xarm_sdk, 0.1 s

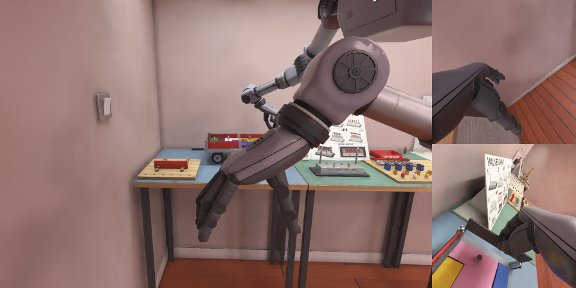R 137 -737 164, -7 0 -100, -100 1 7, 0, tips 15 38 124, 21 53 125, 5 53 125, -12 43 55, -28 40 50. L 340 301 222, -1 9 -100, -100 4 2, 96, tips 15 12 123, 26 -105 124, 5 -106 125, -16 -106 122, -40 -102 103. Base. Camera 371 614 415, 5 -97 -24, -100 -5 0
right.set_servo_cartesian([136.6, -736.8, 164.2, 175.9, 0.1, -90.4])
right.set_gripper_position(0)
right.move_thumb(15.3, 38.2, 123.8)
right.move_index(20.9, 52.6, 125.2)
right.move_middle(5.0, 53.4, 125.1)
right.move_ring(-11.8, 43.3, 55.4)
right.move_little(-27.8, 40.5, 50.5)
left.set_servo_cartesian([340.0, 300.9, 222.2, 179.0, 5.2, -92.5])
left.set_gripper_position(850)
left.move_thumb(15.0, 12.0, 123.1)
left.move_index(25.9, -105.4, 124.4)
left.move_middle(5.0, -106.2, 125.3)
left.move_ring(-16.1, -106.3, 121.7)
left.move_little(-39.7, -102.0, 103.2)
base.move(0.0, 0.0, 0.0)

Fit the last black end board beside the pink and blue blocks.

right.set_servo_cartesian([137.5, -735.8, 158.2, 175.9, 0.1, -90.9])
right.move_thumb(17.0, 48.2, 120.7)
right.move_index(20.0, 46.3, 123.0)
right.move_middle(5.0, 50.1, 123.6)
right.move_ring(-11.7, 43.3, 55.3)
right.move_little(-27.6, 40.6, 50.4)
left.set_servo_cartesian([340.0, 300.8, 222.2, 179.0, 5.2, -92.5])
base.move(0.0, -0.1, 0.0)
